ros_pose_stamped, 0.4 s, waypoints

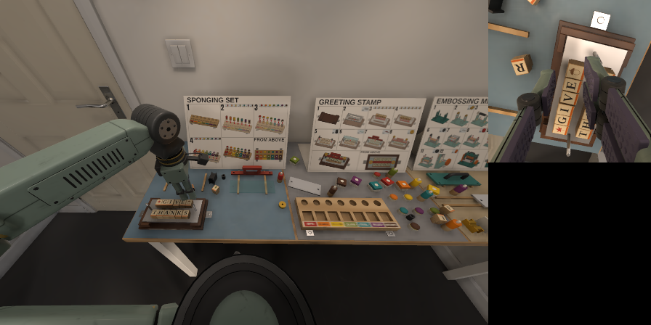R 533 177 110, 3 -1 -100, -98 -21 -3, 27. Base. Head 0 46. Camera 237 0 539, 70 0 -72, 0 -100 0
pose: {position: {x: 0.5334, y: 0.1774, z: 0.1096}, orientation: {x: -0.777, y: 0.630, z: -0.014, w: 0.006}}
gripper: {position: 0.0275}
base: {forward: 0.0000, left: 0.0000, turn_left: 0.000}
head: {pan: -0.001, tilt: 0.799}

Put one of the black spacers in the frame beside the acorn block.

pose: {position: {x: 0.6441, y: 0.1047, z: 0.1036}, orientation: {x: -0.906, y: 0.424, z: -0.002, w: 0.001}}
base: {forward: 0.0000, left: -0.0001, turn_left: 0.000}
